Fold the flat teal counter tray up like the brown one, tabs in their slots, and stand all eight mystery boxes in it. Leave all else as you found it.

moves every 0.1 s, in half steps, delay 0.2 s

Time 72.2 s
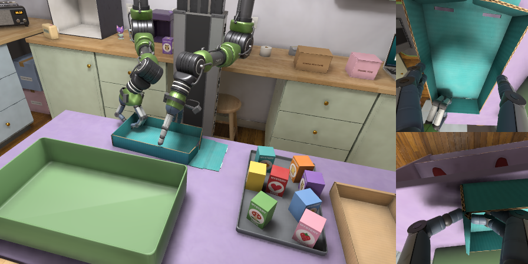C535 R439643461493594468596498474008t500495628i512521629m488520628e439575557 L480629439480598506472500404126t500575646i512426647m488426647e544575525

Rt500506497i500498499m500492498 L463496499516456500500t500490499i500510499m500511499
Rt500505497i500499499m500493498 L455496497518450499500t500490500i500511500m500511500
Rt500504497i500500499m500493498 L452496496521444500500t500489500i500511500m500511500
Rm500494499 L448496496521440500500t500489500i500511500m500512500
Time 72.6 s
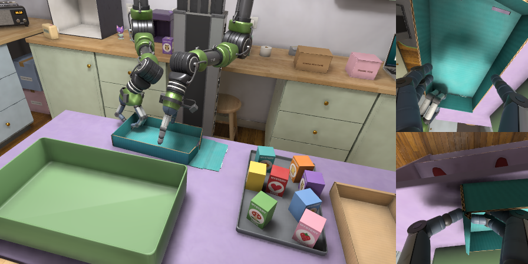C535 R439643461493594467596498474009t500494629i512522630m488520628e439575557 L475628439478597508491507401103t500561646i512441647m488441647e540575520

L448496496521438500500t500489500i500511498m500512498
Rm500495499 L446494497521438500500t500489495i500510495m500510495
Rt500504498i500500501 L446496497523436501500t500497500i500502500m500502500
L446496497523436501500t500493500i500505500m500505499
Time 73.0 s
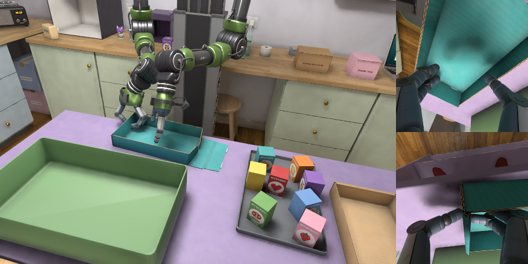C535 R439643461493594467596498474010t500494629i512523629m488520628e439575557 L467628438474596512523518405076t500548646i512455646m488455646e533573513

Rm500495500 L446498497523436501500t500499500i500501500m500501500
L446502497523438501500t500494498i500505498m500504498
L446506497522438499500t500493498i500506498m500505499
L449508498522438499500t500492498i500506499m500506499
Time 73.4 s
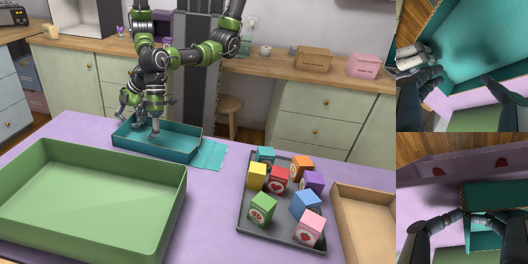C535 R439643461493594467596498474011t500494629i512523630m488520629e439575557 L458628438469594514555530422065t500542644i512459645m488460644e524569505

L451508497521440500500t500502500i500498500m500499500
Rm500495499 L456510499519446501500t500501500i500499500m500500499
L461512499516452500500t500505500i500496500m500496500
L469516501514462501500t500499499i500501499m500500499
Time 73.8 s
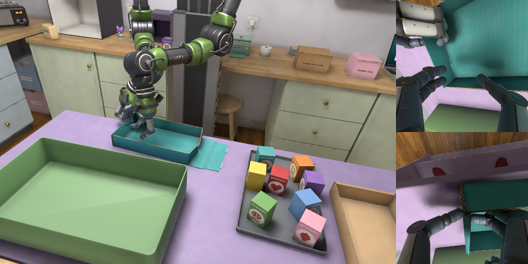C535 R439643461493594467596498474011t500494629i512523630m488521629e439575557 L450629437464592514577538449057t500537643i512463643m488463643e516565499

L477516499512470500500t500495498i500504499m500503499
L487512500
L494506501t500504499i500497499m500497500
hold
